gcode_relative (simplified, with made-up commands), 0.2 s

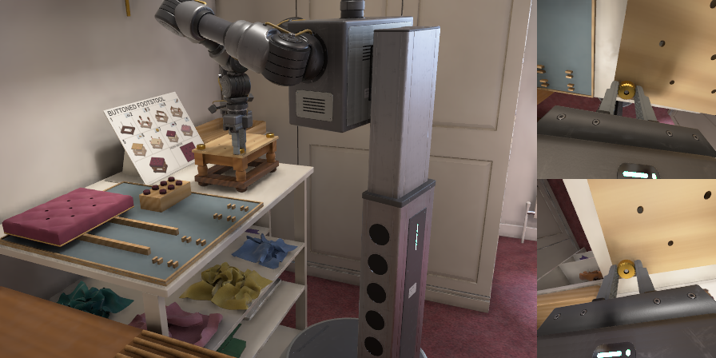R 614 -80 147, -1 0 -100, -30 95 0, 29. L 407 98 148, 0 0 -100, 25 -97 0, 29. Base. Camera -684 1167 575, 63 -70 -33, -75 -66 -3

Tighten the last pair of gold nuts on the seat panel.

T1 G91 G1 X-0.8 Y-0.3 Z-0.1 A0.0 B0.0 C-2.7 S44.1
T2 G91 G1 X0.0 Y0.0 Z0.0 A0.0 B0.0 C-2.3 S43.6
